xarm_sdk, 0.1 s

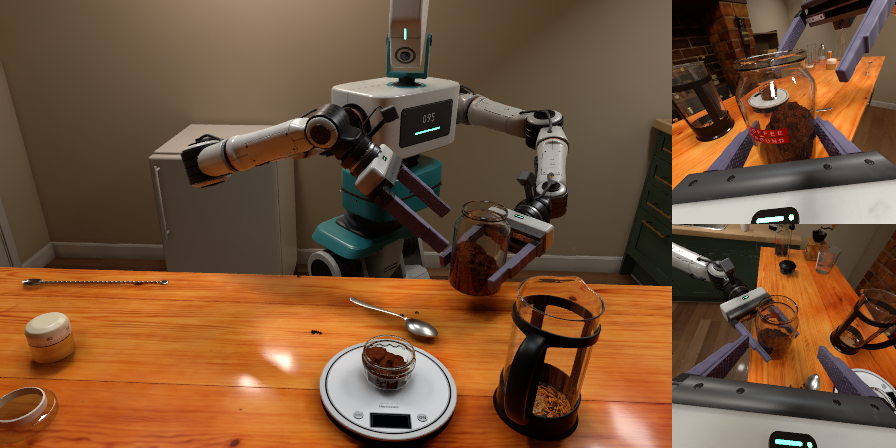R 450 -339 163, 63 46 -63, 58 -82 -2, 128. L 495 -302 79, -6 -96 -28, -100 6 0, 96. Camera 900 -990 524, -67 61 -42, 67 74 0
right.set_servo_cartesian([450.0, -339.1, 163.0, -178.2, -50.9, 33.8])
right.set_gripper_position(848)
left.set_servo_cartesian([495.1, -302.3, 79.3, 179.1, -73.8, -92.5])
left.set_gripper_position(634)

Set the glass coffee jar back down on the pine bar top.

right.set_servo_cartesian([463.7, -313.1, 169.5, -179.7, -54.1, 40.5])
left.set_servo_cartesian([494.9, -302.0, 80.4, 179.1, -73.8, -92.6])
left.set_gripper_position(567)
